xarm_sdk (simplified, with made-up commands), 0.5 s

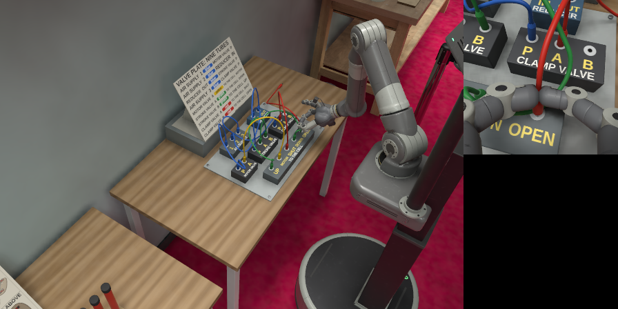R 537 -181 940, 76 20 -62, 25 -97 -1, 0, tips 0 -14 159, 30 114 165, 0 8 161, -30 115 165. Base. Camera -69 1208 2344, 39 -55 -74, -81 -59 0
arm.set_servo_cartesian([536.9, -180.8, 940.1, -179.5, -51.6, 14.1])
arm.set_gripper_position(0)
arm.move_thumb(0.0, -13.7, 158.7)
arm.move_index(30.3, 114.3, 164.8)
arm.move_middle(0.0, 7.7, 161.3)
arm.move_ring(-30.3, 114.8, 164.8)
base.move(0.0, 0.0, 0.0)

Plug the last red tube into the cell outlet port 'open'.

arm.set_servo_cartesian([526.7, -183.6, 927.7, -179.7, -50.7, 14.5])
arm.set_gripper_position(2)
arm.move_thumb(0.0, -5.5, 155.1)
arm.move_index(30.3, 113.2, 166.6)
arm.move_middle(0.0, -5.8, 154.0)
arm.move_ring(-30.3, 113.5, 165.4)
base.move(-0.2, 0.0, 0.0)
